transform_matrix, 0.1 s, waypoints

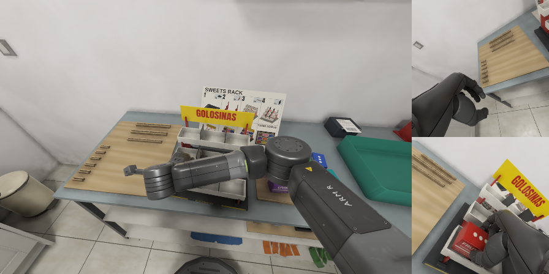R 403 135 125, 19 -2 -98, 98 -11 19, 28, tips 15 16 124, 15 74 125, 6 45 63, -10 43 56, -22 42 51. L 167 481 291, 0 0 -100, -96 -29 0, 18, tips 13 -29 124, 21 -62 125, 4 -62 125, -10 -40 66, -22 -39 60. Base. Camera 86 11 611, 73 7 -68, 9 -100 0
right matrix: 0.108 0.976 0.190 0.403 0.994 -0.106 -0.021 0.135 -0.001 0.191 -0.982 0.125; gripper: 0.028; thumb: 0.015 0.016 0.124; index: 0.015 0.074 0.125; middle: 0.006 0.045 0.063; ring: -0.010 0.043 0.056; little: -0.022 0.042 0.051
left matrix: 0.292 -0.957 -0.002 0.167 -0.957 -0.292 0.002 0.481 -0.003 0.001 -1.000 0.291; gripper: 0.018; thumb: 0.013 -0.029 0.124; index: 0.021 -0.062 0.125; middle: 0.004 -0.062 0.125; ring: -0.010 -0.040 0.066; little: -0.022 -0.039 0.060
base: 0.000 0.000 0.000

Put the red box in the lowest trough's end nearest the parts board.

right matrix: 0.117 0.975 0.191 0.403 0.993 -0.113 -0.029 0.134 -0.006 0.193 -0.981 0.110; gripper: 0.013; thumb: 0.016 0.040 0.119; index: 0.018 0.051 0.119
left matrix: 0.282 -0.959 -0.004 0.167 -0.959 -0.282 0.006 0.481 -0.007 0.002 -1.000 0.291; thumb: 0.014 -0.028 0.124; middle: 0.006 -0.063 0.125; ring: -0.010 -0.040 0.067; little: -0.021 -0.039 0.060
